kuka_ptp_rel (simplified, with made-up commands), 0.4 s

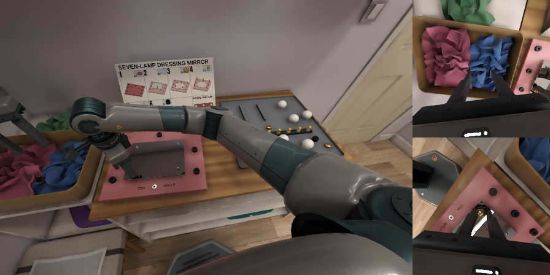R joints 68 -4 -72 97 -112 111 161, 483 143 58, 0 0 -100, 93 38 0, 33. L joints 83 57 -71 96 87 -104 44, 611 413 156, 0 0 -100, 12 -99 0, 60. Torso joints 646. Base. Head -19 49. Camera 129 -22 568, 62 -21 -76, -33 -95 0

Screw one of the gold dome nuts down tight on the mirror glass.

R: PTP_REL {A1 9.37, A2 1.93, A3 -10.23, A4 0.03, A5 9.04, A6 -10.93, A7 -34.06}
L: PTP_REL {A1 0.12, A2 -0.01, A3 0.04, A4 -0.01, A5 0.07, A6 -0.13, A7 0.01}
SET_torso({t1 -1.3})
